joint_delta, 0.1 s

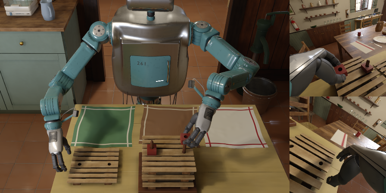R joints 50 38 -19 83 46 -73 18, 637 -337 849, 1 22 -98, 100 -6 0, 68, tips 15 6 124, 21 89 125, 4 89 125. L joints 90 35 -63 83 70 -63 54, 666 122 1009, 0 -50 -87, -100 0 -1, 29, tips 16 -23 124, 21 -67 125, 5 -68 125. Torso joints 228. Base. Camera 1398 -28 1779, -78 0 -62, 0 100 0

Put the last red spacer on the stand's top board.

R500500500500500500500501t500500500i500500500m500500500 L494501499502496506501485t501487497i500508498m500504499 B500500500
